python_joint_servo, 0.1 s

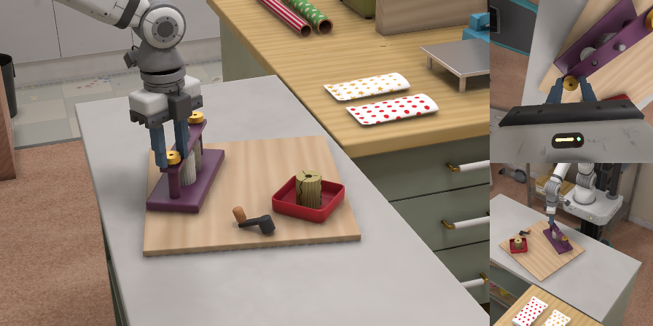R joints -4 14 109 0 56 69, 527 34 109, 1 0 -100, 90 43 1, 33. Torso joints 416. Camera 299 -1129 708, 26 85 -47, 95 -31 -4
arm.servo_j([-0.074, 0.253, 1.900, -0.004, 0.981, 1.198])
arm.gripper.move(0.033)
torso.move(0.416)

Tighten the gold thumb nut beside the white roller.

arm.servo_j([-0.074, 0.253, 1.900, -0.004, 0.980, 1.200])
arm.gripper.move(0.026)
